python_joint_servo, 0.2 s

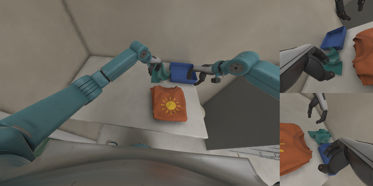R joints 62 62 -62 106 68 -56 12, 511 -272 987, 0 0 -100, 87 50 0, 35, tips 15 22 124, 21 72 125, 4 72 125. L joints 62 2 -52 67 43 -64 2, 587 -48 967, 4 -4 -100, -70 71 -5, 36, tips 15 -21 125, 21 -72 125, 4 -73 125. Torso joints 358. Base. Head 5 56. Camera 122 8 1401, 56 4 -83, 8 -100 0
right.servo_j([1.074, 1.085, -1.076, 1.854, 1.178, -0.972, 0.216])
right.gripper.move(0.035)
right.move_thumb(0.015, 0.022, 0.124)
right.move_index(0.021, 0.072, 0.125)
right.move_middle(0.004, 0.072, 0.125)
left.servo_j([1.084, 0.039, -0.906, 1.169, 0.747, -1.125, 0.033])
left.gripper.move(0.036)
left.move_thumb(0.015, -0.021, 0.125)
left.move_index(0.021, -0.072, 0.125)
left.move_middle(0.004, -0.073, 0.125)
torso.move(0.358)
base.move(0.000, 0.000, 0.000)
head.move(0.080, 0.980)

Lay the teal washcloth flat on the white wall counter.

right.servo_j([1.073, 1.090, -1.075, 1.854, 1.183, -0.971, 0.213])
right.gripper.move(0.036)
left.servo_j([1.084, 0.038, -0.907, 1.173, 0.744, -1.126, 0.037])
base.move(0.013, 0.029, -0.048)
head.move(0.079, 0.980)
